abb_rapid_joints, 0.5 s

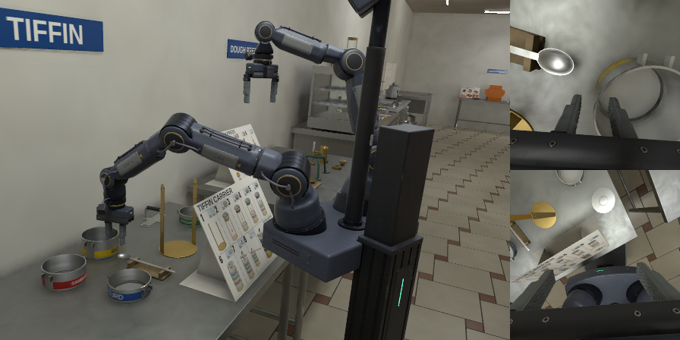R joints -48 33 8 57 -16 106 52, 371 68 538, 0 0 -100, 0 -100 0, 110. L joints 39 60 7 56 -27 55 -75, 526 530 55, 0 0 -100, 80 60 0, 36. Torso joints 572. Base. Camera -731 1037 684, 72 -64 -26, -64 -76 7
T_ROB_R: MoveAbsJ [-47.5,33.1,7.7,57.0,-16.3,106.2,52.2], vmax, fine, tool0;
T_ROB_R: g_MoveTo 110.0;
T_ROB_L: MoveAbsJ [38.9,59.9,6.5,55.9,-26.7,55.1,-75.4], vmax, fine, tool0;
T_ROB_L: g_MoveTo 35.9;
Set_torso [571.6];
Set_base [0.0,0.0,0.0];

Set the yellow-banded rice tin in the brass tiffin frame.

T_ROB_L: MoveAbsJ [38.8,59.9,6.5,55.8,-26.6,55.3,-75.4], vmax, fine, tool0;
T_ROB_L: g_MoveTo 3.0;
Set_base [0.0,0.1,0.0];
